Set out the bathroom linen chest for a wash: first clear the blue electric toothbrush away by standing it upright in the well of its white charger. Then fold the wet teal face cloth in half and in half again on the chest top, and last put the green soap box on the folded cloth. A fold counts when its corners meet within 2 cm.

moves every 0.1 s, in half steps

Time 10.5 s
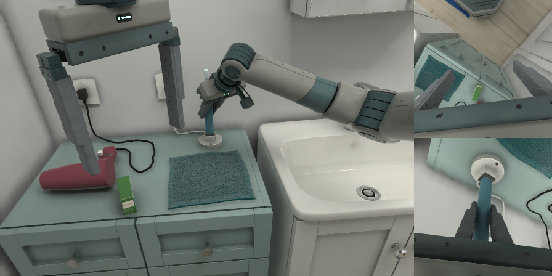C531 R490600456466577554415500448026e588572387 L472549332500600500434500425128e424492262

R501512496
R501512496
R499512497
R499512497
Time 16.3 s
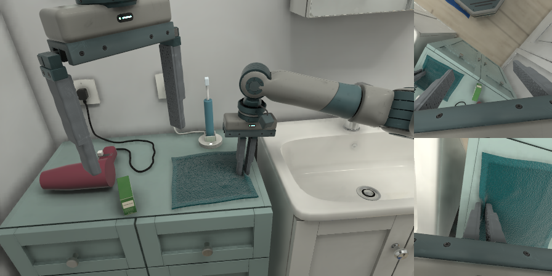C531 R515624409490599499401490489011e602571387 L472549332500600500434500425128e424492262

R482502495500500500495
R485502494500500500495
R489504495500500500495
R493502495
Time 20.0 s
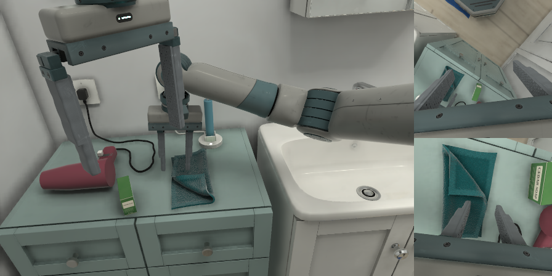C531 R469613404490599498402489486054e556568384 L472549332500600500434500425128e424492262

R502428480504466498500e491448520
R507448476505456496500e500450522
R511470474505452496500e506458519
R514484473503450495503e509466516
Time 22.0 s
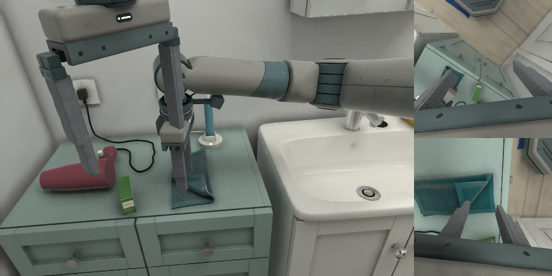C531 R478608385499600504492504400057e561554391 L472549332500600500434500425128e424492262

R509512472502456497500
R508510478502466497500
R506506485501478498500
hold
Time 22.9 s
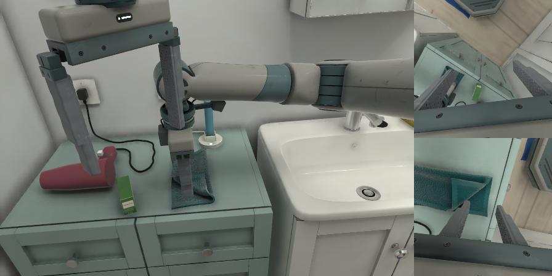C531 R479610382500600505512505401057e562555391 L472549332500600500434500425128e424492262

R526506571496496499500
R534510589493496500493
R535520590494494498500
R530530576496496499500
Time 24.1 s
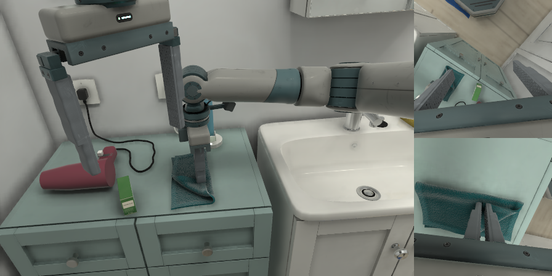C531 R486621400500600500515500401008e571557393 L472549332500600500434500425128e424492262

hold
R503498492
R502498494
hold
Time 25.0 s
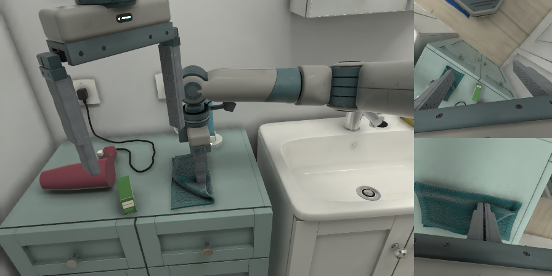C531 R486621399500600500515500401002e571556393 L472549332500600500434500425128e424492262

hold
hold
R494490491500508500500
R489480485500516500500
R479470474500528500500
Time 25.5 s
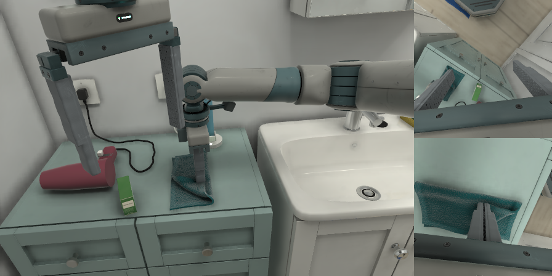C531 R485620399500600500512500401000e570556393 L472549332500600500434500425128e424492262

R473466465501536498500
R468468459501542498500
R467476456500542500500
R478484465500532500500
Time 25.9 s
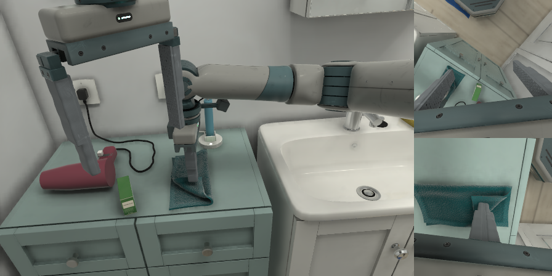C531 R481616393500600500492500400000e565556392 L472549332500600500434500425128e424492262

R488492479
hold
hold
hold
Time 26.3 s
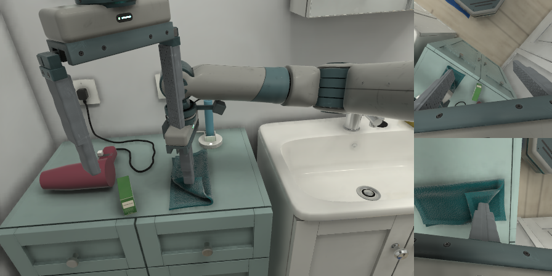C531 R479615391500600500484500401000e564556391 L472549332500600500434500425128e424492262

hold
R505496503500492500509
R510496510498482499520
R516494519497470501500
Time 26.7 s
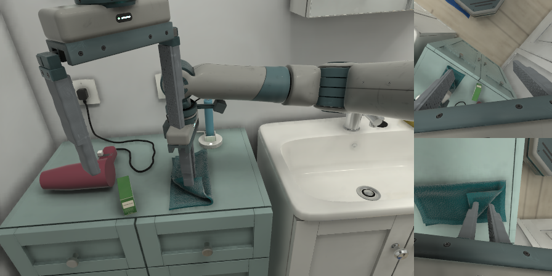C531 R480615392501600500489500401020e564556392 L472549332500600500434500425128e424492262

R522496525496460499511
R524502529494454501500
R524510529496456499500
R518526520497468501500
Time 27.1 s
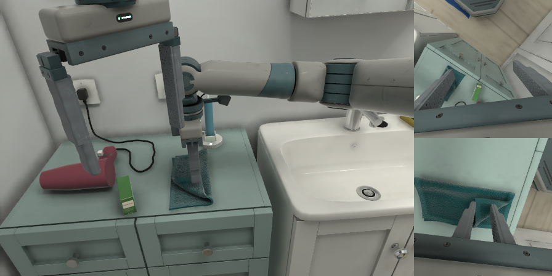C531 R484616396501600497512497401031e567555393 L472549332500600500434500425128e424492262

R510538510
R504540501
R501534498
hold
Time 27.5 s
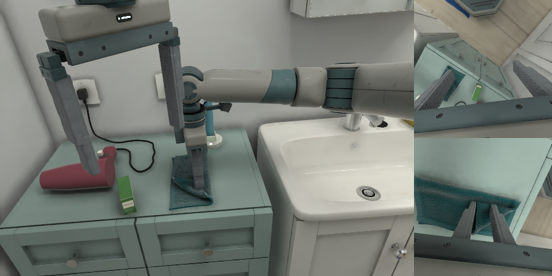C531 R484622397501600497517497402031e569557392 L472549332500600500434500425128e424492262

hold
hold
R501502498
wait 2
R501500491500500500490
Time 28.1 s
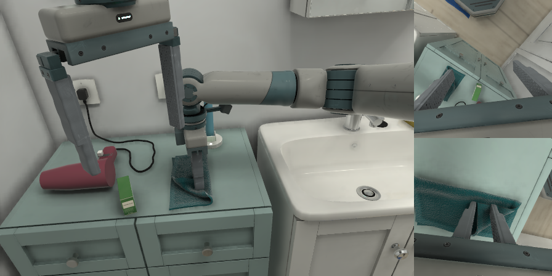C531 R484622397501600497517497402031e569558392 L472549332500600500434500425128e424492262

R502500487500500500490
R502502482500500500490
R504502481500500500490
R504502481500500500492
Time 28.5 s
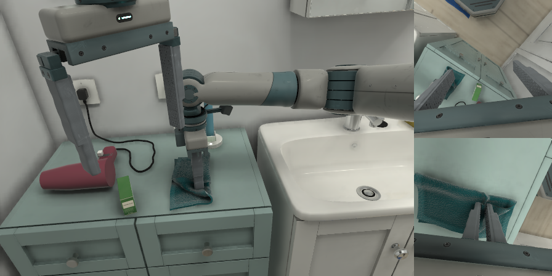C531 R484622395500600497517497402009e569558392 L472549332500600500434500425128e424492262

R504502483500500500494
R505502486
hold
hold
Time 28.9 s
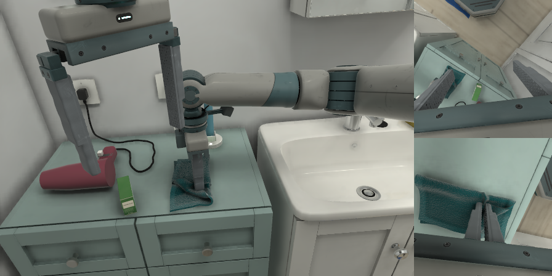C531 R485622394500600497517497402007e570558392 L472549332500600500434500425128e424492262

hold
hold
R501502498501500498505
R502502501501500498515
R499502504
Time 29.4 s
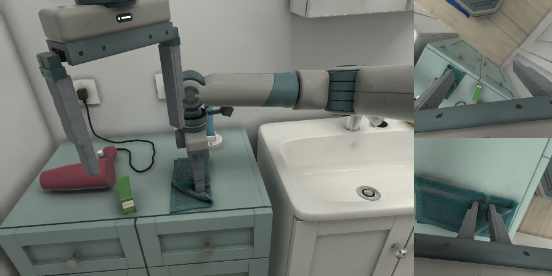C531 R485622394500600497517497402022e569558392 L472549332500600500434500425128e424492262

R499500509500500500509
R498500513
R498500513502500501500
R499498509511500502500
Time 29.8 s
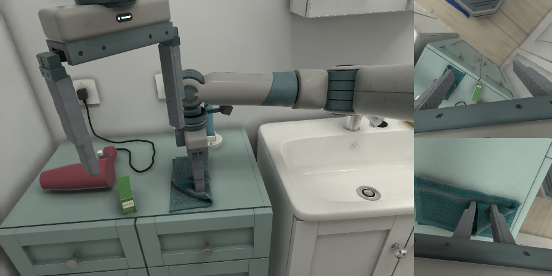C531 R484622396500600497517497402031e569558392 L472549332500600500434500425128e424492262

R499496504519500504500
R500494500528500505500
R501494498528500505500
R501494498524502504500
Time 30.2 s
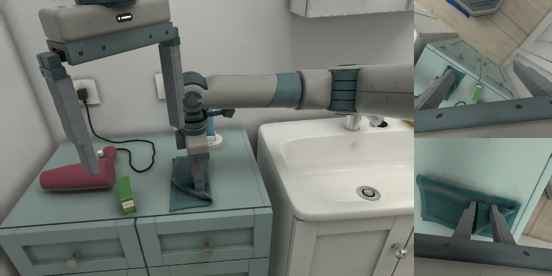C531 R484622397498600509518510402031e570558392 L472549332500600500434500425128e424492262

hold
hold
hold
hold
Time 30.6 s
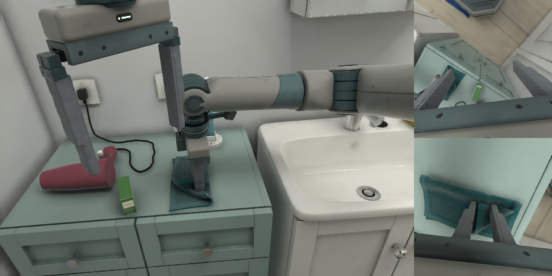C531 R484621397497599514517514402031e571558392 L472549332500600500434500425128e424492262

R502502494500500500490
R502504489500500500479
R503504485
R502502482501500498495
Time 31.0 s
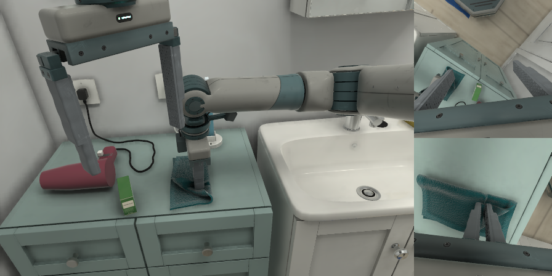C531 R485622396497599514517514402005e571558392 L472549332500600500434500425128e424492262

R504500481501500498495
R502498482
R503498485500500500500
hold
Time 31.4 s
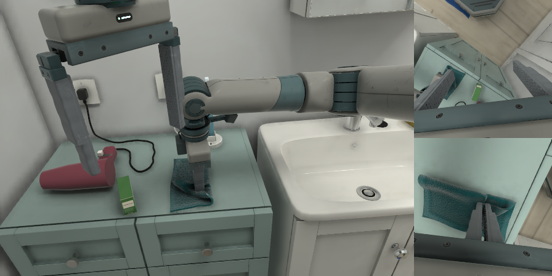C531 R485622393498599514517514402005e571559392 L472549332500600500434500425128e424492262

R502498494500500500490
hold
hold
R496488495491500499500
R496478492485500497500
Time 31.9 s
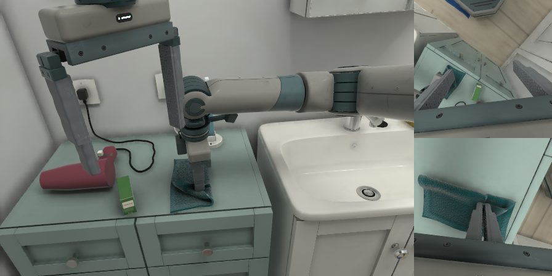C531 R485621393498599512517512402004e571559392 L472549332500600500434500425128e424492262

R491468492478500497500
R492464490476500496500
R493470493
hold
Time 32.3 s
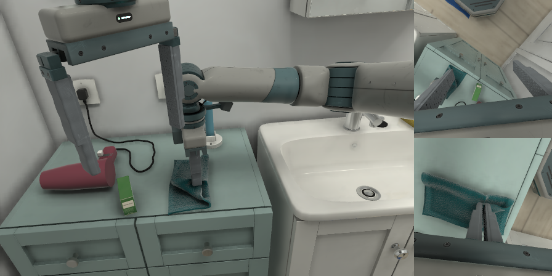C531 R484617392500600501517501401004e569557392 L472549332500600500434500425128e424492262

hold
hold
hold
hold
R503498507498500499500
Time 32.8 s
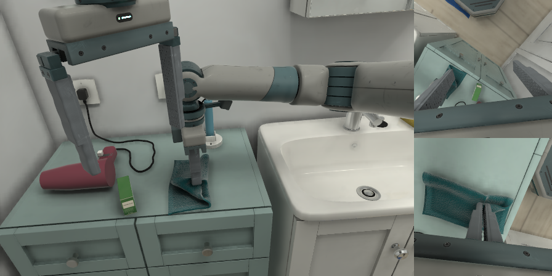C531 R484616392500600500517500401004e568556392 L472549332500600500434500425128e424492262

R504500515
R505500521
R506502523500500500510
R503500517502500501506
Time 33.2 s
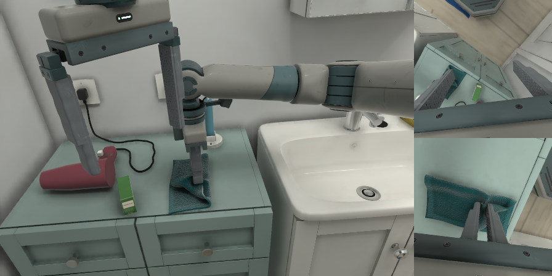C531 R484617395500600500517500402014e569556393 L472549332500600500434500425128e424492262

hold
hold
R501498498500500500500
hold
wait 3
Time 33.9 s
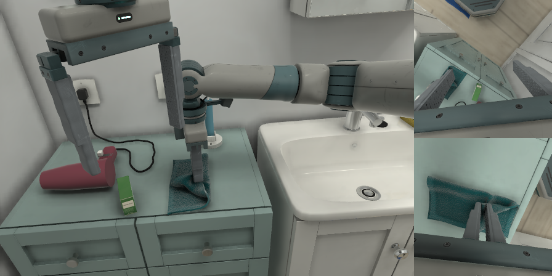C531 R484617396500600500517500402010e569556393 L472549332500600500434500425128e424492262

R501496498500500500495
R501496498500500500495
hold
hold
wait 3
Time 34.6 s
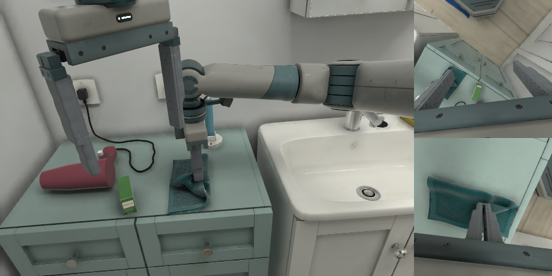C531 R484617396500600500517500402004e569556393 L472549332500600500434500425128e424492262

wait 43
R497496493500504500500
R493490485500512500500
R485484475500522500500e480496498
R479480464502532501500
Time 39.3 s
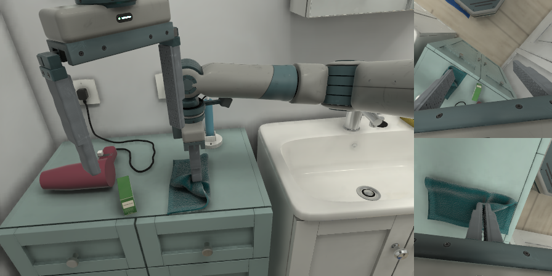C531 R483616395500600500511500401004e568556393 L472549332500600500434500425128e424492262

R472482456502538501500
R471486451500542500500
R469494450500544500500
R471500451500546500500
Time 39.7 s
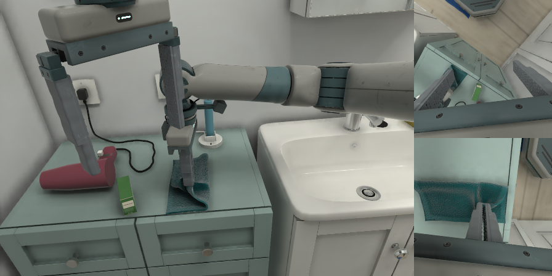C531 R479614388500600500488500401004e564556391 L472549332500600500434500425128e424492262

R469510450500546500500
R471516451500546500500
R473522455500542500500
R477524463500534500500
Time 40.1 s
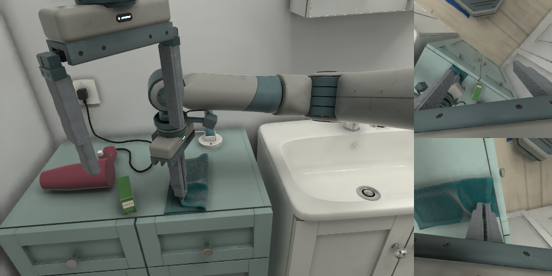C531 R474617381500600500465500406004e558560389 L472549332500600500434500425128e424492262

R485520473500524500500
hold
R497504491
hold
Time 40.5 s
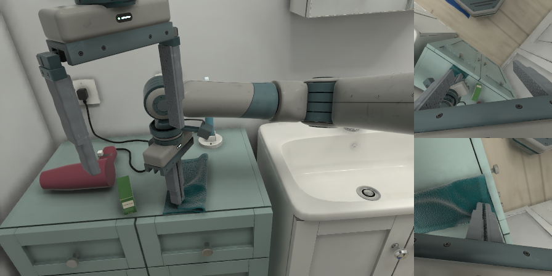C531 R473619378500600500458500409004e556562387 L472549332500600500434500425128e424492262

hold
hold
R501498498500500500534
hold
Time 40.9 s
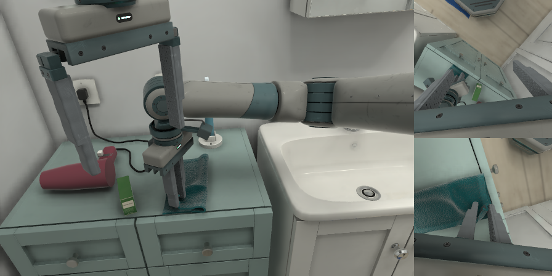C531 R473619378500600500458500409036e556562387 L472549332500600500434500425128e424492262

hold
hold
R499494497500500500508
R499476494
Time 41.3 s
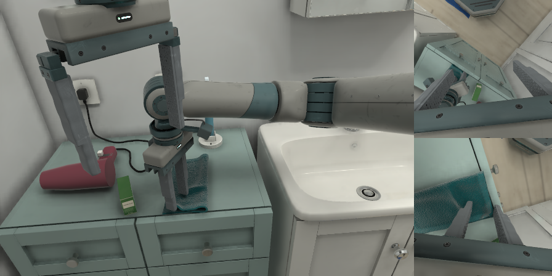C531 R473619378500600500458500409046e556562387 L472549332500600500434500425128e424492262

R497454491500498500508
R498440489502490501500e487466508
R501440488503478499500e491454513
R507456490504466498500e494458513
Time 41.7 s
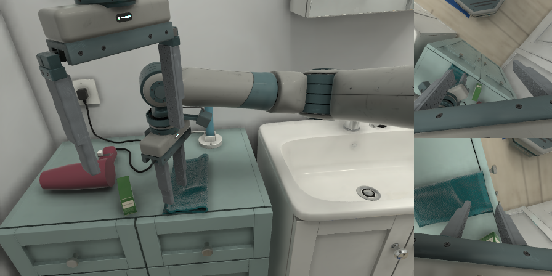C531 R472611377500600501464501407054e555558388 L472549332500600500434500425128e424492262

R511476495506460499500
R512492496506456499500
R513502499506454499500
R512504501504460498500
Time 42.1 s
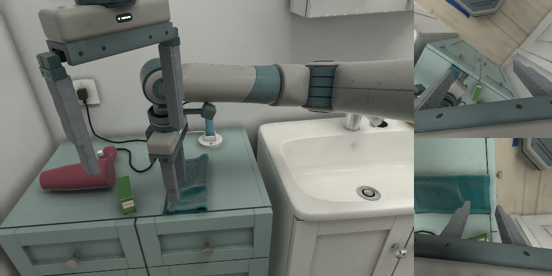C531 R474610377500600504486504401054e556555390 L472549332500600500434500425128e424492262

R510506500503468499500
R506504499503480499500
hold
hold
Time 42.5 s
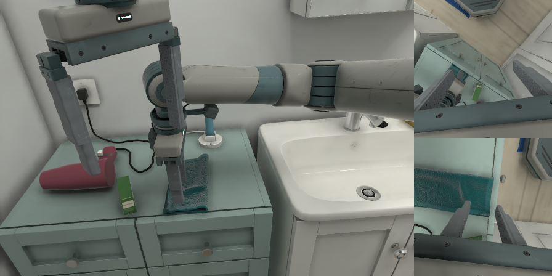C531 R475610377500600505497505400054e557554390 L472549332500600500434500425128e424492262

hold
hold
R501496520498500499500
R502496547497500501500
R503496584494500501500
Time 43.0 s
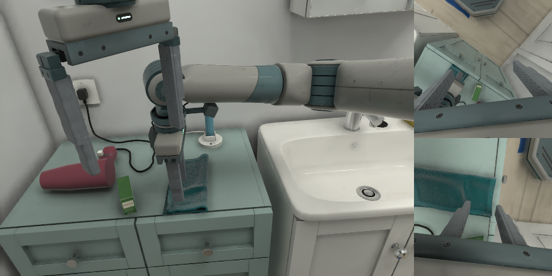C531 R475610380500600504498504400054e558554391 L472549332500600500434500425128e424492262

R503498612493498500497
R504498629493498500500
R504496636493498500500
R504494639493498500500
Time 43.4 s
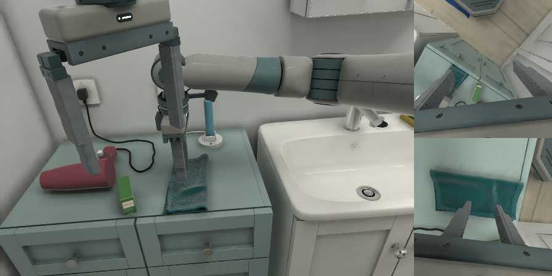C531 R475611398501600499499499400051e559551392 L472549332500600500434500425128e424492262

R504494636493500500500
R503496619494500501500
R503496594496500502500
R503496560
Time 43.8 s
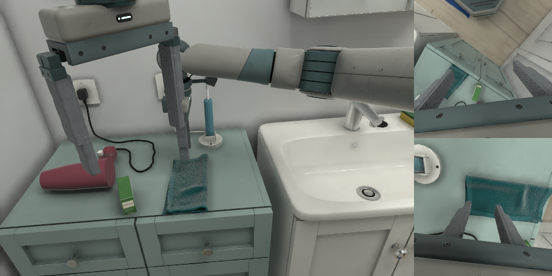C531 R476610418500600495499495400051e556547392 L472549332500600500434500425128e424492262

hold
hold
hold
hold
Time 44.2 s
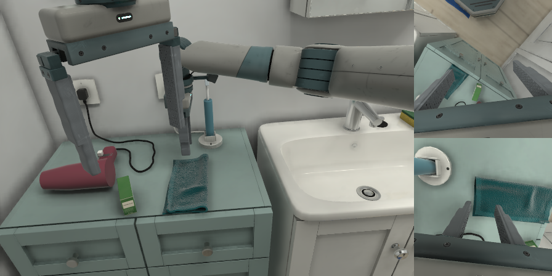C531 R476610422500600494499494400051e555547392 L472549332500600500434500425128e424492262

hold
R500530493501500498487
R501560488
R500578486e489534488
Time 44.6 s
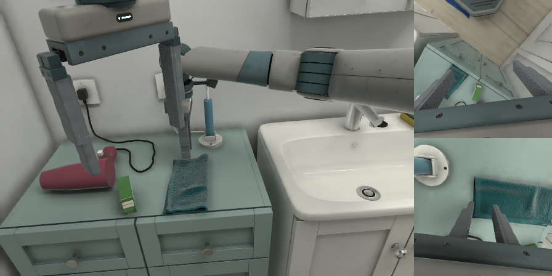C531 R476615421500600495499495400038e554548391 L472549332500600500434500425128e424492262

R501572488
R500548493
hold
hold
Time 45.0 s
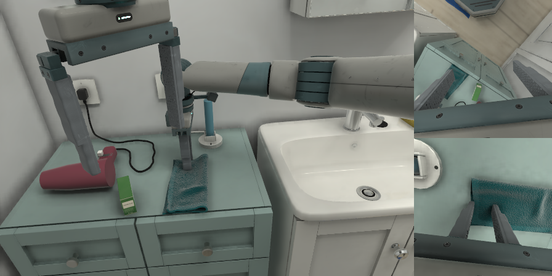C531 R476623420500600495499495400038e554552390 L472549332500600500434500425128e424492262

hold
hold
hold
R502504497
R501504496500500500490
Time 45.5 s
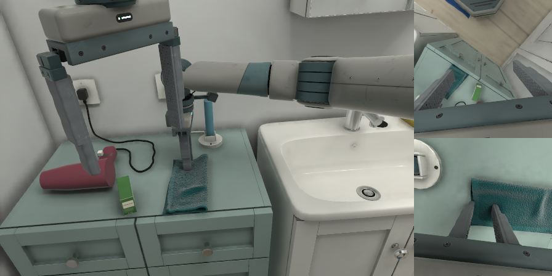C531 R476623420500600495499495400036e554552390 L472549332500600500434500425128e424492262

R501504491500500500490
R501504484500500500490
R502504480500500500490
R501504477500500500491
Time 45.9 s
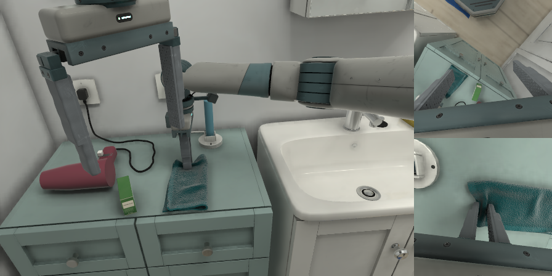C531 R476623419500600495499495400011e555553390 L472549332500600500434500425128e424492262

R502504480500500500491
R502504482498500499495
R502504487498500499495
hold
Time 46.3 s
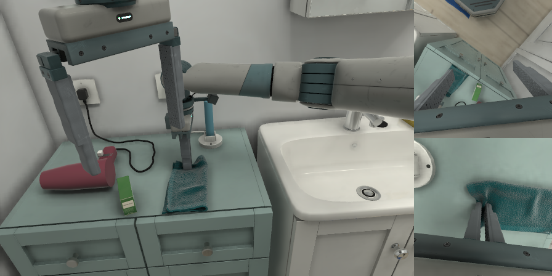C531 R476623417500600495499495400008e556553390 L472549332500600500434500425128e424492262

hold
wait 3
R501494488
R502480482
R503462468
